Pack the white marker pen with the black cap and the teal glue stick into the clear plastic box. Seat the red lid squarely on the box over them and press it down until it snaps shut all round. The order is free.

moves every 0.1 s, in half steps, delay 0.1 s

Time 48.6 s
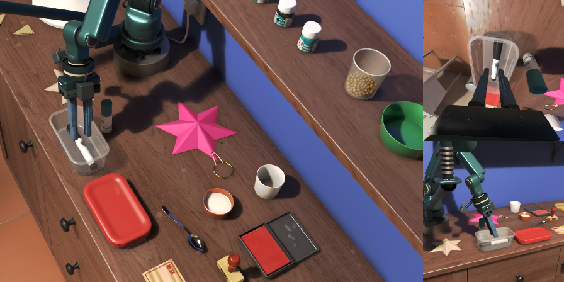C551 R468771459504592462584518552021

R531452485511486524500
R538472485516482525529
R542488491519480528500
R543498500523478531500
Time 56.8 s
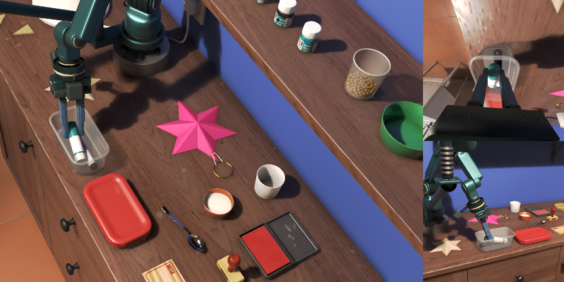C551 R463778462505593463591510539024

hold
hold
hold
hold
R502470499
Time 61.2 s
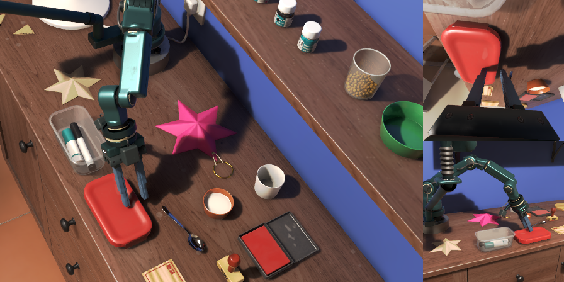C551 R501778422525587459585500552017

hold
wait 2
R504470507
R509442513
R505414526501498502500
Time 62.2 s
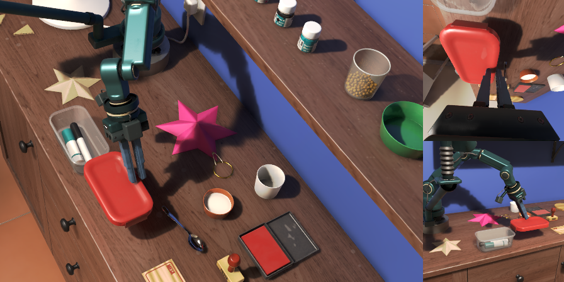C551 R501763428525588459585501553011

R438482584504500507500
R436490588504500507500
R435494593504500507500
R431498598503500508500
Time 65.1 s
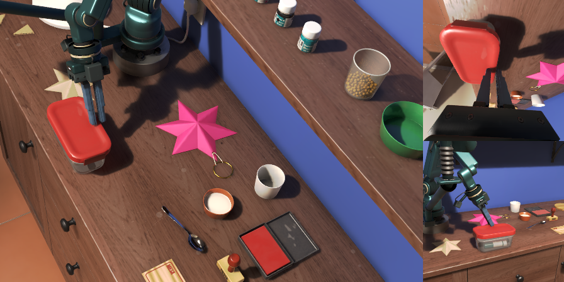C551 R477765464519589458585506553011

R495502496
R494500494
R495500496502500499500
R496502498502500496500
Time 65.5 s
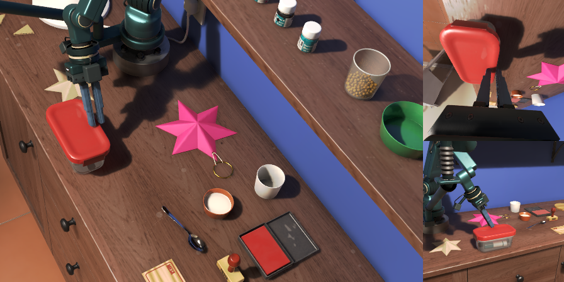C551 R476766463521587456585506552011

R497504499504500492500
R498504501506500491500
R500504500504500492500
R500506500
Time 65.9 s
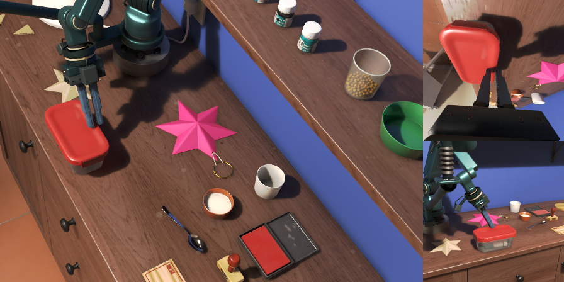C551 R476767463524588458585502553011

R500508500
R500510500
R500512500
R500500500
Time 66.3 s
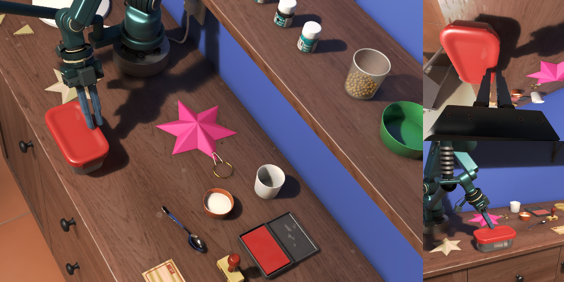C551 R476768463526587459585500553011

hold
hold
hold
hold
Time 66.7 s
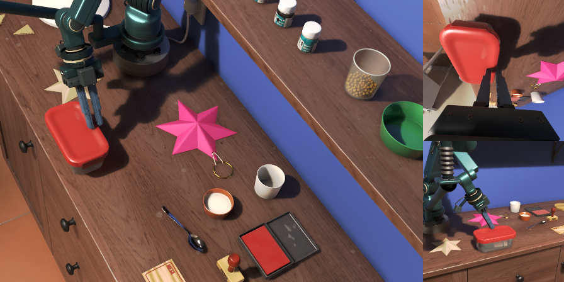C551 R476768463526587459585500553011

hold
R500500500500500500510
hold
hold
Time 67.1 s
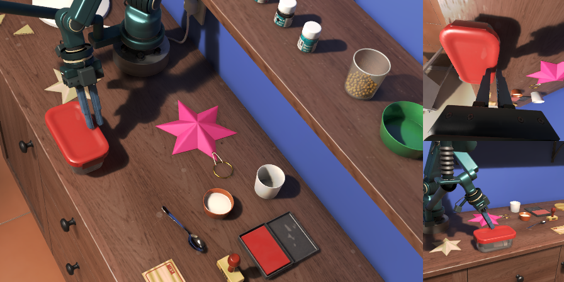C551 R476768463526587459585500553021

R500492500
R497482499
R486478490505500504500
R470482479512500507500
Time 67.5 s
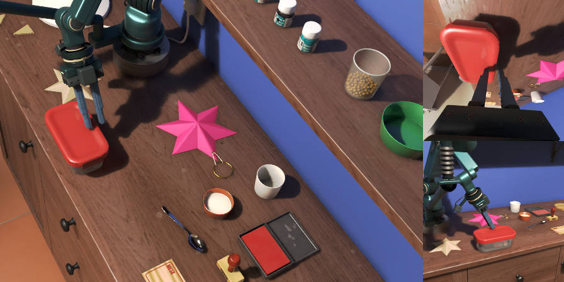C551 R476767463526587459585500553021

R459494470515500509500
R452504467517500511500
R464514474
R478520485
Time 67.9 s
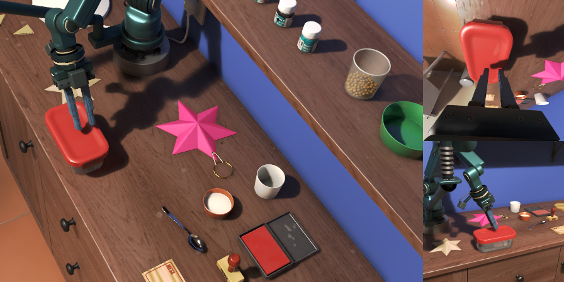C551 R470765459522591466585499553021

R492524496
R497522499
R500520500
R500522500
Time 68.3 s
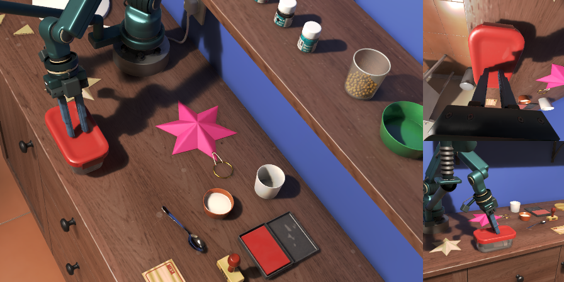C551 R467768457520593468585500553021

R500522500
R500522500503500501500
hold
hold
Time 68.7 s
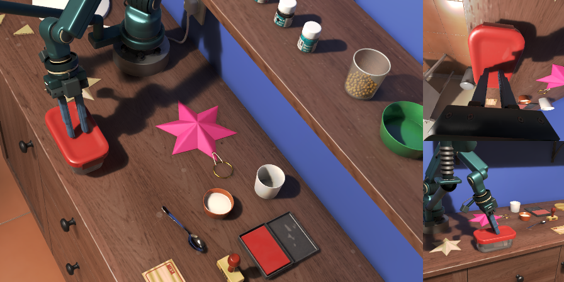C551 R467768457520592467585500553021

hold
R500502500
R501482502
R504456514
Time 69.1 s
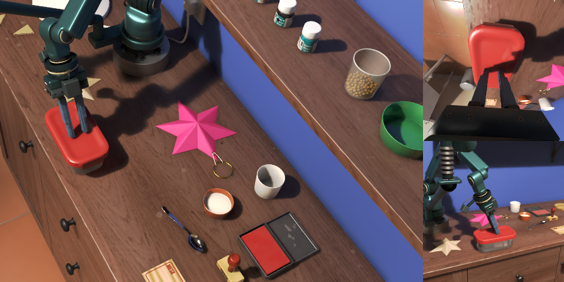C551 R467768457520593468585499553021

R509432525498500501540
R513422534500500500540
R514424536500500500540
R512436533500500500540
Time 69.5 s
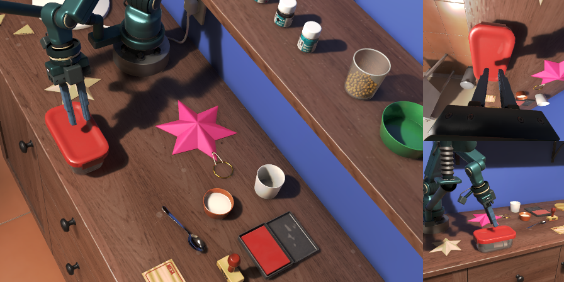C551 R468759460520593468585500553021

R509452525500500500540
R504472514500500500540
R503488505502500499540
R501496502500500500519
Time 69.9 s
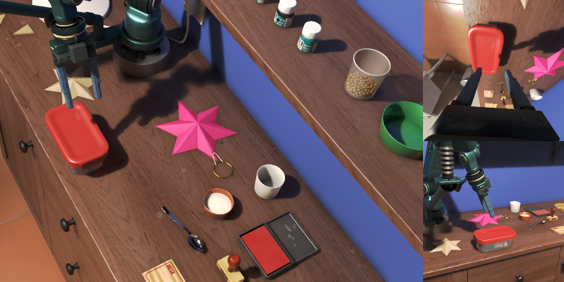C551 R470750465520593468585500553061

hold
R500500500500500500500
hold
hold
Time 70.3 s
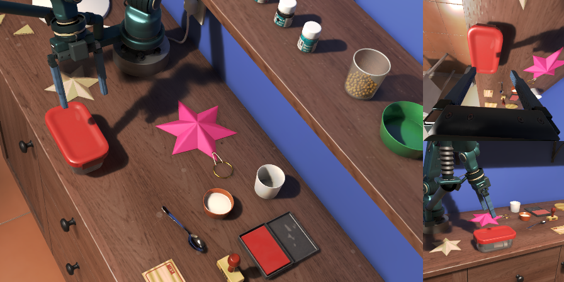C551 R470749465520593468585500553080

hold
hold
hold
hold
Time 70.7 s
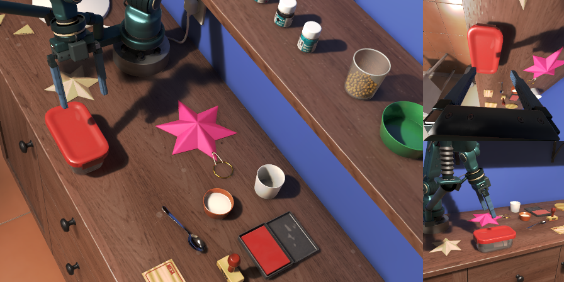C551 R470749465520593468585500553080

hold
hold
hold
hold
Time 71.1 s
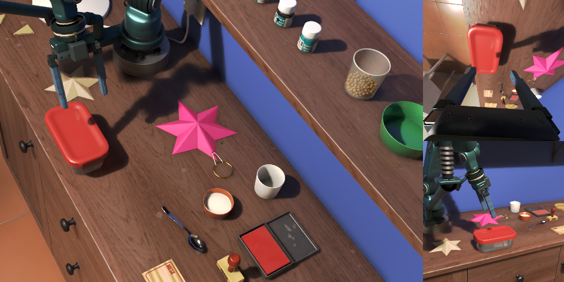C551 R470749465520593468585500553080

hold
hold
hold
hold
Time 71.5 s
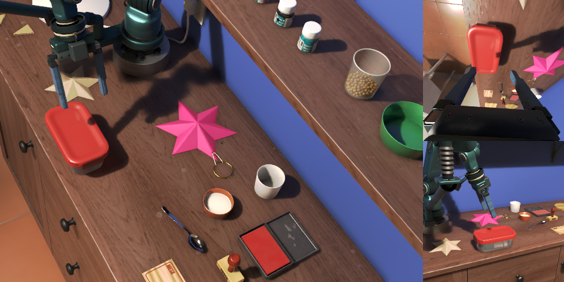C551 R470749465520593468585500553080

hold
hold
hold
hold
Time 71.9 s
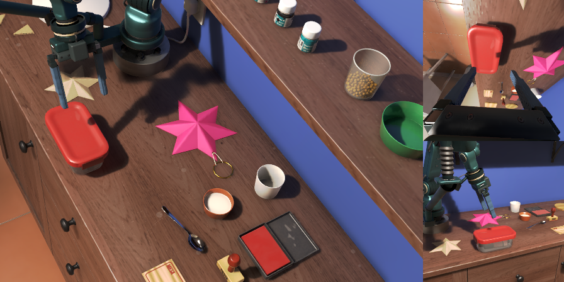C551 R470749465520593468585500553080

done
